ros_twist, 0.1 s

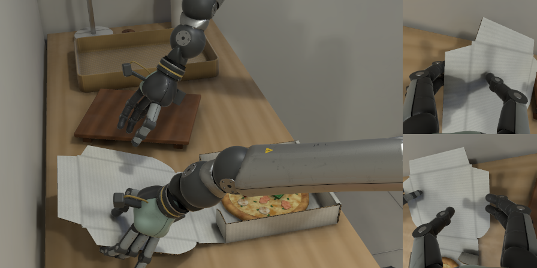R 740 -140 140, 59 22 -78, 7 -97 -21, 59, tips 0 -39 145, 23 38 146, 0 38 146, -23 102 129. L 807 96 81, 62 -40 -67, -16 -91 39, 60, tips 0 40 145, 23 -39 147, 0 -38 146, -23 -103 129. Base. Camera 817 842 791, -19 -81 -56, -97 23 -1

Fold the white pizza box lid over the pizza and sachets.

right_twist: {linear: {x: 0.172, y: -0.086, z: -0.105}, angular: {x: 0.17, y: -0.18, z: 0.05}}
right_gripper: {position: 0.060}
right_thumb: {thumb_x: 0.000, thumb_y: 0.000, thumb_z: 0.000}
right_index: {index_x: 0.000, index_y: 0.000, index_z: 0.000}
right_middle: {middle_x: 0.000, middle_y: 0.000, middle_z: 0.000}
right_ring: {ring_x: 0.000, ring_y: 0.000, ring_z: 0.000}
left_twist: {linear: {x: 0.000, y: 0.000, z: 0.000}, angular: {x: 0.00, y: 0.00, z: 0.00}}
left_gripper: {position: 0.060}
left_thumb: {thumb_x: 0.000, thumb_y: 0.000, thumb_z: 0.000}
left_index: {index_x: 0.000, index_y: 0.000, index_z: 0.000}
left_middle: {middle_x: 0.000, middle_y: 0.000, middle_z: 0.000}
left_ring: {ring_x: 0.000, ring_y: 0.000, ring_z: 0.000}
cmd_vel: {linear: {x: 0.000, y: 0.000}, angular: {z: 0.00}}
